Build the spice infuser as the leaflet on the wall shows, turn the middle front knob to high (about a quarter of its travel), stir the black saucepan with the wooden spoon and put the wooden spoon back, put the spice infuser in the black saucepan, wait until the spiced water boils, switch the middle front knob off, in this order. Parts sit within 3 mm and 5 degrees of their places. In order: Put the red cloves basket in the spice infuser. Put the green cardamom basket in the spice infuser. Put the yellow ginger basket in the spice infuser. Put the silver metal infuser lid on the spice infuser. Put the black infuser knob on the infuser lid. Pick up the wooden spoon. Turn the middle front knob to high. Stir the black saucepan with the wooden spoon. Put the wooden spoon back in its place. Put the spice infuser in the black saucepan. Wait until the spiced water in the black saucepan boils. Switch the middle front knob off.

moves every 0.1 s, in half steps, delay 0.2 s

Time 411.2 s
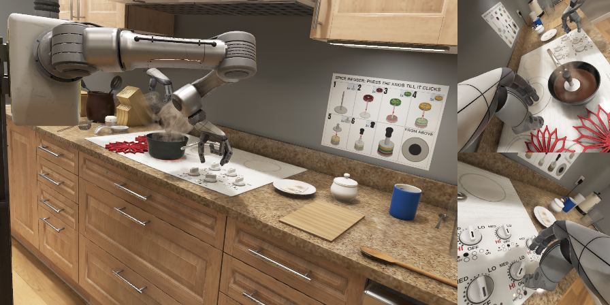C514 R491587563500600500600500501051t513517634i526584635m507584635r489543571e500498493 L424554662500600500403500525032t515473634i525425635m507425635r488425632e313491667

hold
hold
hold
hold
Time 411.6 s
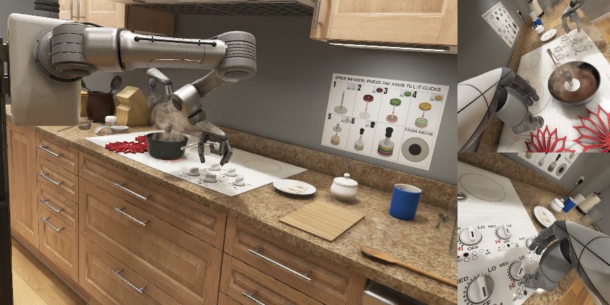C514 R491587563500600500600500501051t513517634i526584635m507584635r489543571e500498493 L424554662500600500403500525032t515473634i525425635m507425635r488425632e313491667

hold
hold
hold
hold
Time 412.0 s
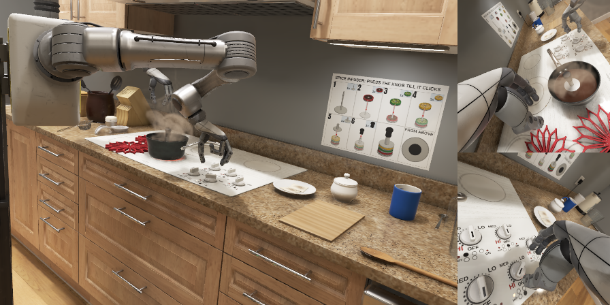C514 R491587563500600500600500501051t513517634i526584635m507584635r489543571e500498493 L424554662500600500403500525032t515473634i525425635m507425635r488425632e313491667

hold
hold
hold
hold
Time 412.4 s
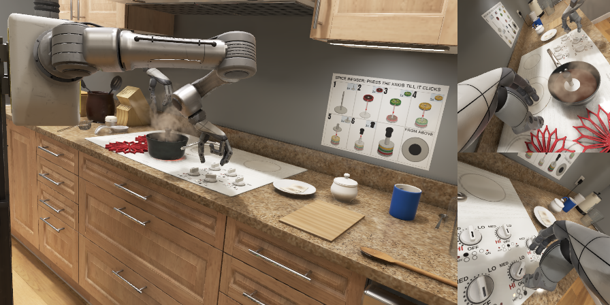C514 R491587563500600500600500501051t513517634i526584635m507584635r489543571e500498493 L424554662500600500403500525032t515473634i525425635m507425635r488425632e313491667

hold
hold
hold
hold
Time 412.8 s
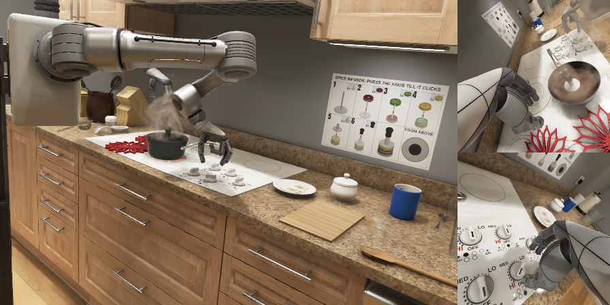C514 R491587563500600500600500501051t513517634i526584635m507584635r489543571e500498493 L424554662500600500403500525032t515473634i525425635m507425635r488425632e313491667

hold
hold
hold
hold
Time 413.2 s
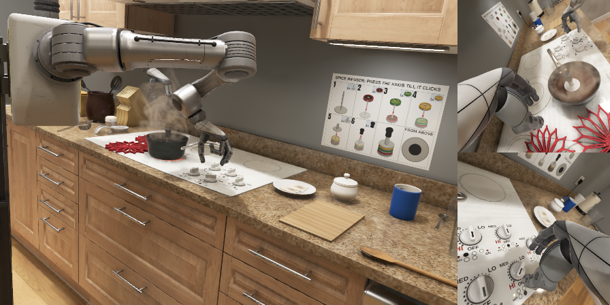C514 R491587563500600500600500501051t513517634i526584635m507584635r489543571e500498493 L424554662500600500403500525032t515473634i525425635m507425635r488425632e313491667

hold
hold
hold
hold
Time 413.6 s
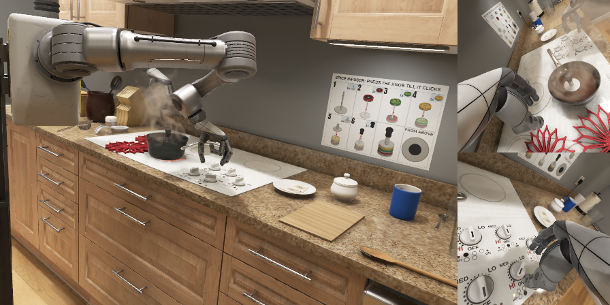C514 R491587563500600500600500501051t513517634i526584635m507584635r489543571e500498493 L424554662500600500403500525032t515473634i525425635m507425635r488425632e313491667

hold
hold
hold
hold
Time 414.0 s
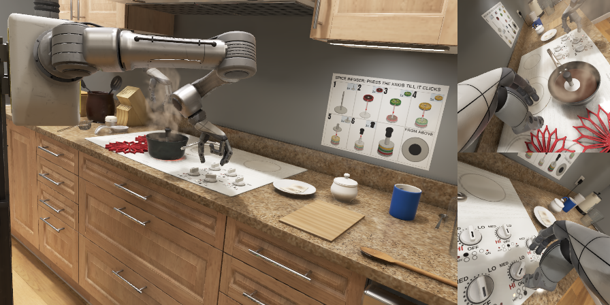C514 R491587563500600500600500501051t513517634i526584635m507584635r489543571e500498493 L424554662500600500403500525032t515473634i525425635m507425635r488425632e313491667

hold
hold
hold
hold
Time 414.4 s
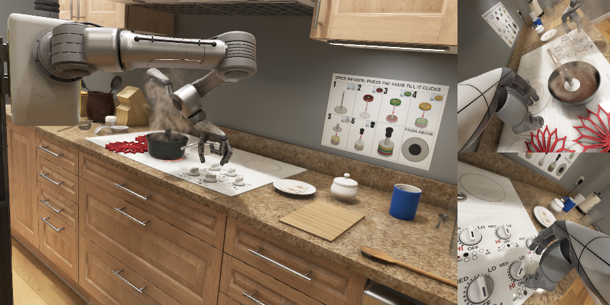C514 R491587563500600500600500501051t513517634i526584635m507584635r489543571e500498493 L424554662500600500403500525032t515473634i525425635m507425635r488425632e313491667

hold
hold
hold
hold
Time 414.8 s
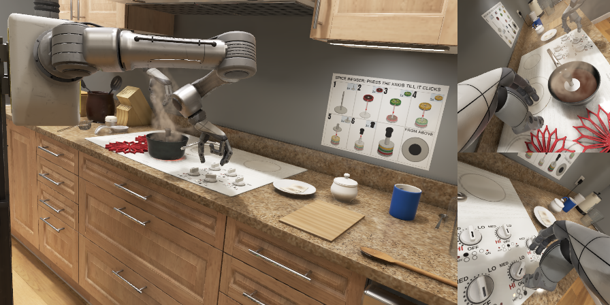C514 R491587563500600500600500501051t513517634i526584635m507584635r489543571e500498493 L424554662500600500403500525032t515473634i525425635m507425635r488425632e313491667

hold
hold
hold
hold
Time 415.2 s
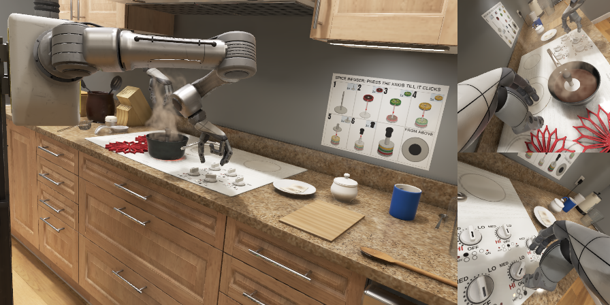C514 R491587563500600500600500501051t513517634i526584635m507584635r489543571e500498493 L424554662500600500403500525032t515473634i525425635m507425635r488425632e313491667

hold
hold
hold
hold
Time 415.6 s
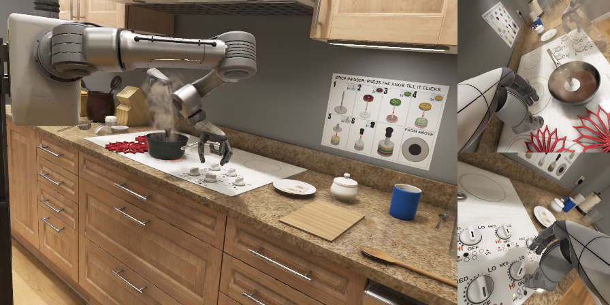C514 R491587563500600500600500501051t513517634i526584635m507584635r489543571e500498493 L424554662500600500403500525032t515473634i525425635m507425635r488425632e313491667

hold
hold
hold
hold
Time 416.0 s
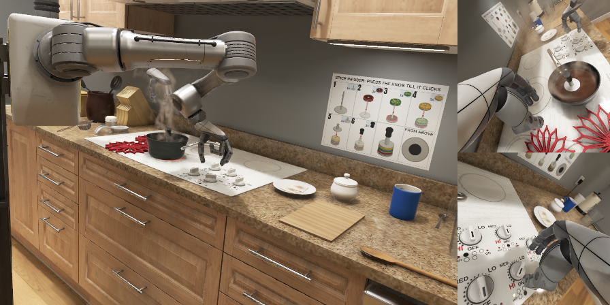C514 R491587563500600500600500501051t513517634i526584635m507584635r489543571e500498493 L424554662500600500403500525032t515473634i525425635m507425635r488425632e313491667

hold
hold
hold
hold
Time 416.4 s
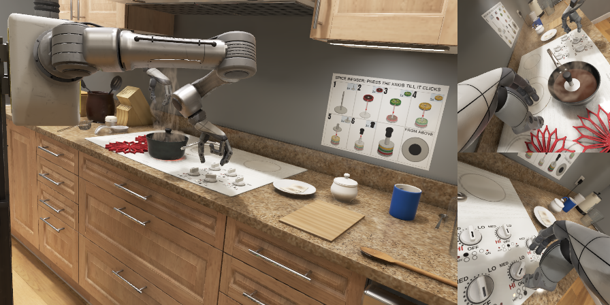C514 R491587563500600500600500501051t513517634i526584635m507584635r489543571e500498493 L424554662500600500403500525032t515473634i525425635m507425635r488425632e313491667

hold
hold
hold
hold
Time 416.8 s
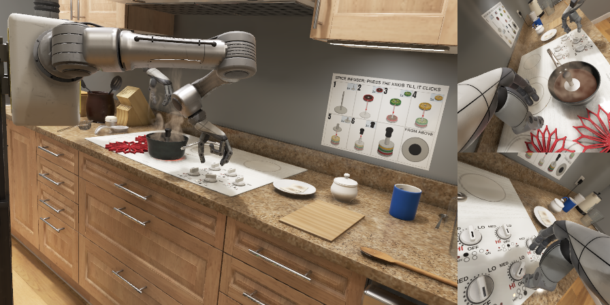C514 R491587563500600500600500501051t513517634i526584635m507584635r489543571e500498493 L424554662500600500403500525032t515473634i525425635m507425635r488425632e313491667

hold
hold
hold
hold
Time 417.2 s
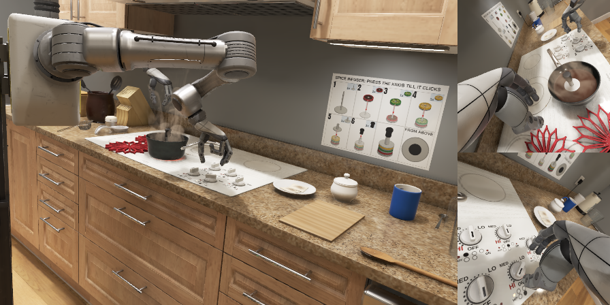C514 R491587563500600500600500501051t513517634i526584635m507584635r489543571e500498493 L424554662500600500403500525032t515473634i525425635m507425635r488425632e313491667

hold
hold
hold
hold
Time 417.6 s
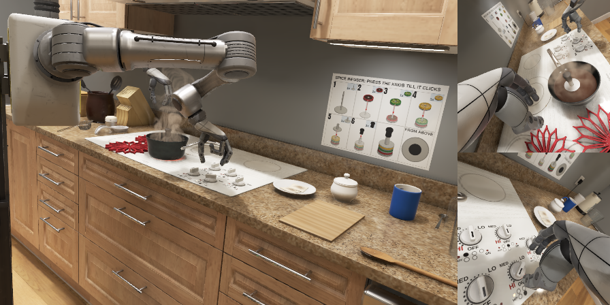C514 R491587563500600500600500501051t513517634i526584635m507584635r489543571e500498493 L424554662500600500403500525032t515473634i525425635m507425635r488425632e313491667

hold
hold
hold
hold
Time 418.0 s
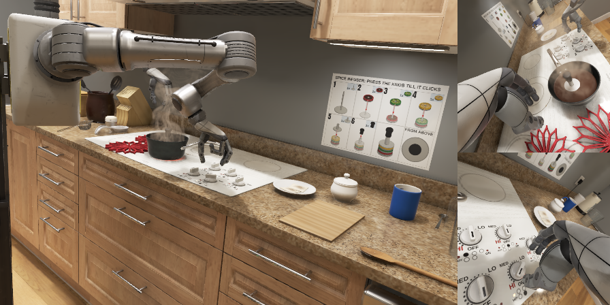C514 R491587563500600500600500501051t513517634i526584635m507584635r489543571e500498493 L424554662500600500403500525032t515473634i525425635m507425635r488425632e313491667

hold
hold
hold
hold
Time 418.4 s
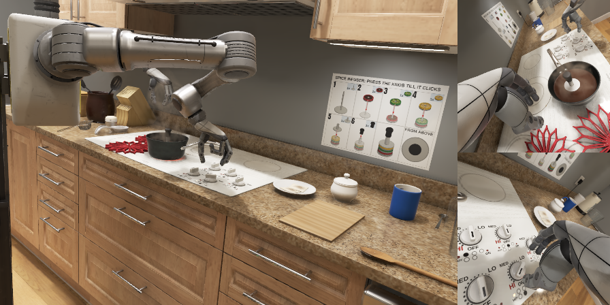C514 R491587563500600500600500501051t513517634i526584635m507584635r489543571e500498493 L424554662500600500403500525032t515473634i525425635m507425635r488425632e313491667

hold
hold
hold
hold
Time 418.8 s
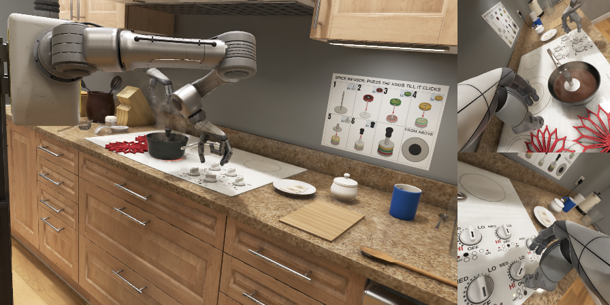C514 R491587563500600500600500501051t513517634i526584635m507584635r489543571e500498493 L424554662500600500403500525032t515473634i525425635m507425635r488425632e313491667

hold
hold
hold
hold
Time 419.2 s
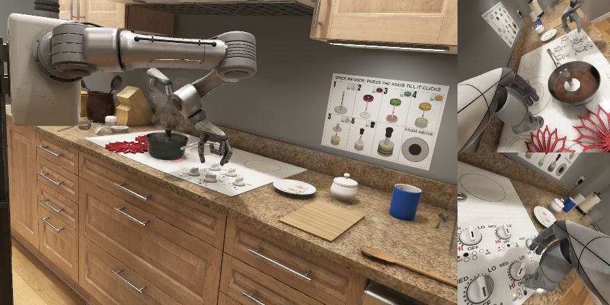C514 R491587563500600500600500501051t513517634i526584635m507584635r489543571e500498493 L424554662500600500403500525032t515473634i525425635m507425635r488425632e313491667

hold
hold
hold
hold
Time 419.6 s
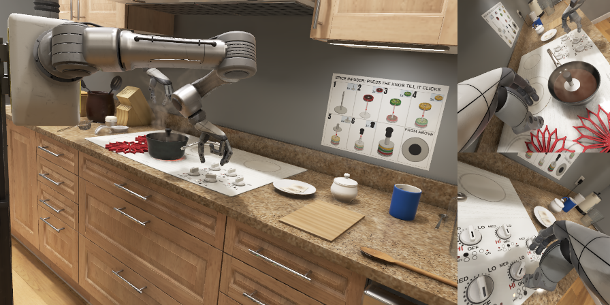C514 R491587563500600500600500501051t513517634i526584635m507584635r489543571e500498493 L424554662500600500403500525032t515473634i525425635m507425635r488425632e313491667

hold
hold
hold
hold
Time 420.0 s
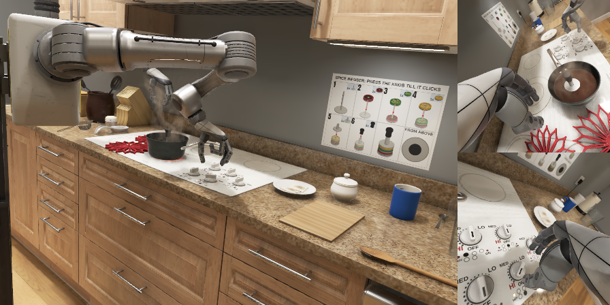C514 R491587563500600500600500501051t513517634i526584635m507584635r489543571e500498493 L424554662500600500403500525032t515473634i525425635m507425635r488425632e313491667

hold
hold
hold
hold
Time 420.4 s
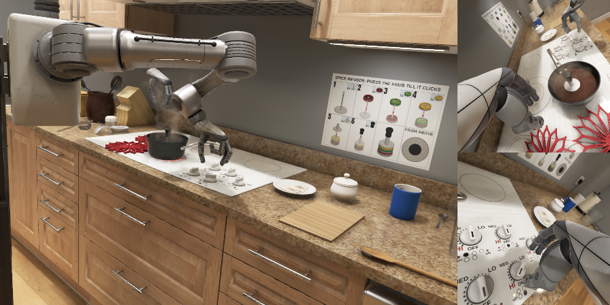C514 R491587563500600500600500501051t513517634i526584635m507584635r489543571e500498493 L424554662500600500403500525032t515473634i525425635m507425635r488425632e313491667

hold
hold
hold
hold
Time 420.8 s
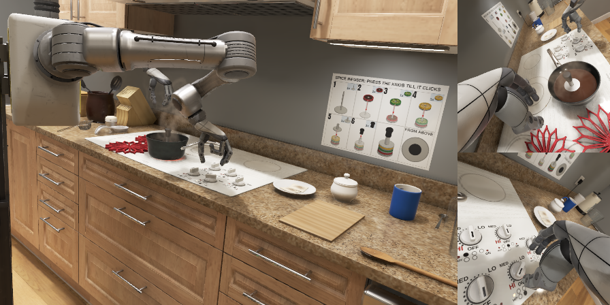C514 R491587563500600500600500501051t513517634i526584635m507584635r489543571e500498493 L424554662500600500403500525032t515473634i525425635m507425635r488425632e313491667

hold
hold
hold
hold
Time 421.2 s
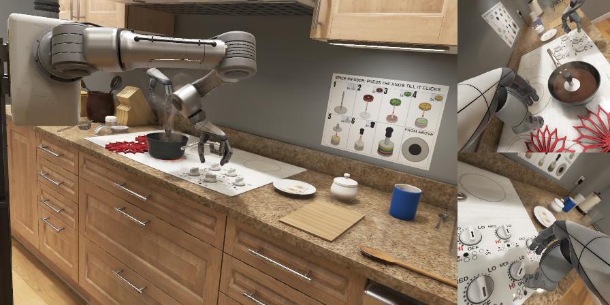C514 R491587563500600500600500501051t513517634i526584635m507584635r489543571e500498493 L424554662500600500403500525032t515473634i525425635m507425635r488425632e313491667

hold
hold
hold
hold
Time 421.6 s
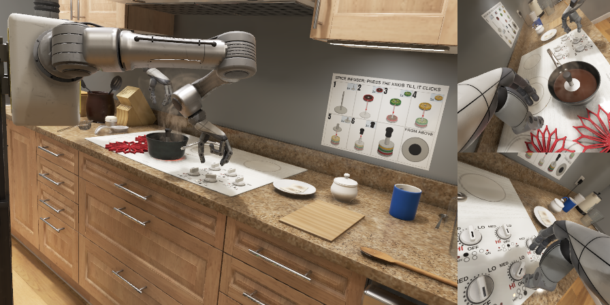C514 R491587563500600500600500501051t513517634i526584635m507584635r489543571e500498493 L424554662500600500403500525032t515473634i525425635m507425635r488425632e313491667

hold
hold
hold
hold
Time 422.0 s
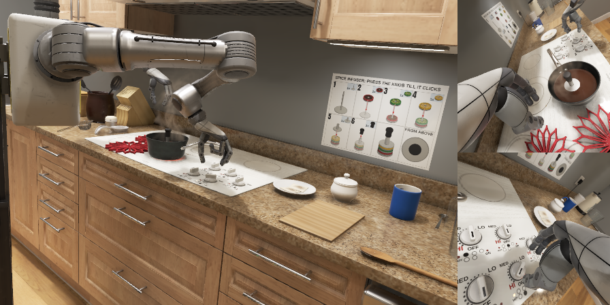C514 R491587563500600500600500501051t513517634i526584635m507584635r489543571e500498493 L424554662500600500403500525032t515473634i525425635m507425635r488425632e313491667

hold
hold
hold
hold
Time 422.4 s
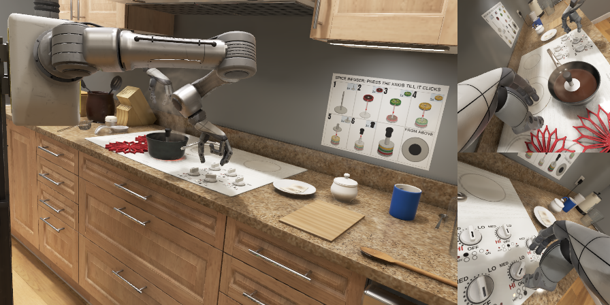C514 R491587563500600500600500501051t513517634i526584635m507584635r489543571e500498493 L424554662500600500403500525032t515473634i525425635m507425635r488425632e313491667

hold
hold
hold
hold
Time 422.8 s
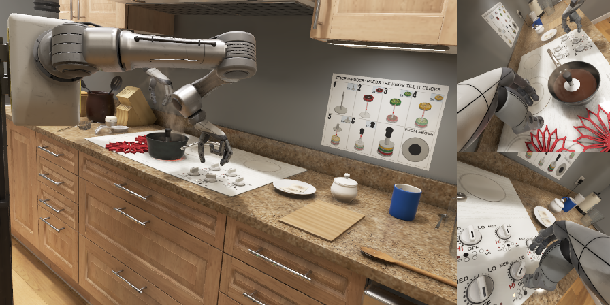C514 R491587563500600500600500501051t513517634i526584635m507584635r489543571e500498493 L424554662500600500403500525032t515473634i525425635m507425635r488425632e313491667

hold
hold
hold
hold
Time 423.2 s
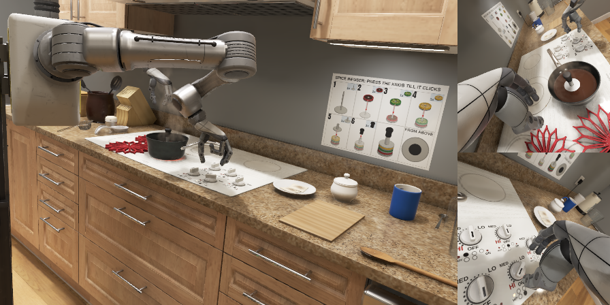C514 R491587563500600500600500501051t513517634i526584635m507584635r489543571e500498493 L424554662500600500403500525032t515473634i525425635m507425635r488425632e313491667

hold
hold
hold
hold
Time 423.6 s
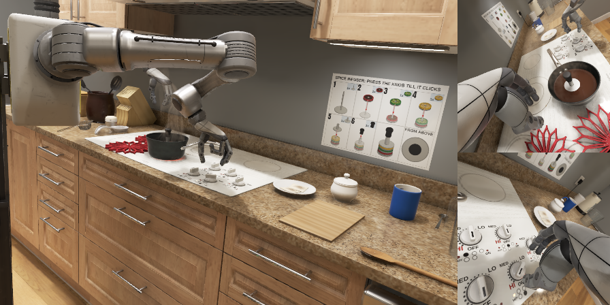C514 R491587563500600500600500501051t513517634i526584635m507584635r489543571e500498493 L424554662500600500403500525032t515473634i525425635m507425635r488425632e313491667

hold
hold
hold
hold
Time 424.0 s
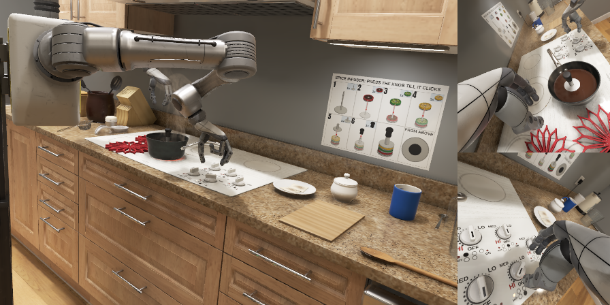C514 R491587563500600500600500501051t513517634i526584635m507584635r489543571e500498493 L424554662500600500403500525032t515473634i525425635m507425635r488425632e313491667

hold
hold
hold
hold
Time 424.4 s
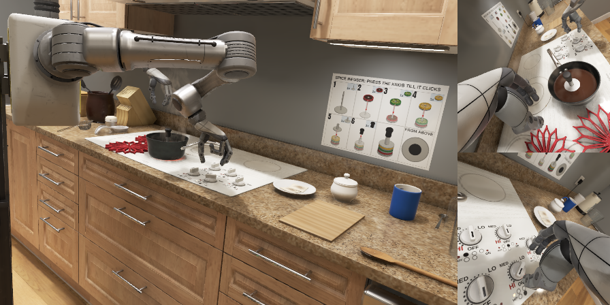C514 R491587563500600500600500501051t513517634i526584635m507584635r489543571e500498493 L424554662500600500403500525032t515473634i525425635m507425635r488425632e313491667

hold
hold
hold
hold
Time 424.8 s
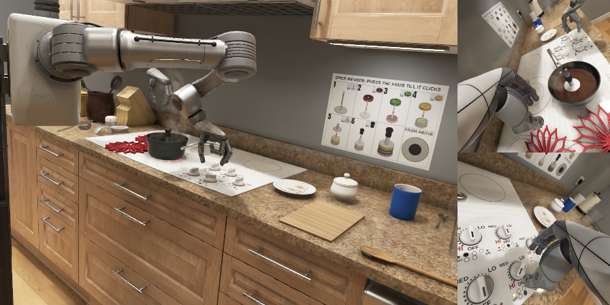C514 R491587563500600500600500501051t513517634i526584635m507584635r489543571e500498493 L424554662500600500403500525032t515473634i525425635m507425635r488425632e313491667

hold
hold
hold
hold
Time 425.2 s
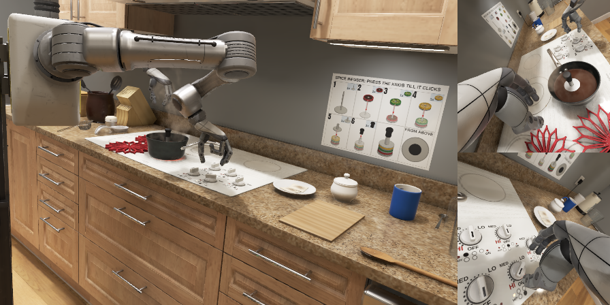C514 R491587563500600500600500501051t513517634i526584635m507584635r489543571e500498493 L424554662500600500403500525032t515473634i525425635m507425635r488425632e313491667

hold
hold
hold
hold
